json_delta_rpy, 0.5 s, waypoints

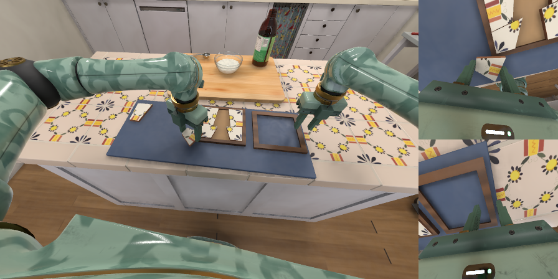R 541 -241 958, 0 0 -100, 6 -100 0, 36. L 434 132 964, -1 1 -100, -43 -90 0, 54. Base. Head 11 54. Camera 137 13 1367, 57 11 -81, 18 -98 0

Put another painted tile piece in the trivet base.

{"right": {"position": {"x": 0.1, "y": 0.7, "z": 0.1}, "rotation": {"roll": 0.6, "pitch": 0.0, "yaw": 0.0}}, "left": {"position": {"x": 36.7, "y": -80.0, "z": -7.5}, "rotation": {"roll": -0.5, "pitch": -0.5, "yaw": -47.1}, "grip": 0.36}, "base": {"forward": 0.2, "left": -0.5, "turn_left": 0.0}, "head": {"pan": -0.1, "tilt": -0.1}}
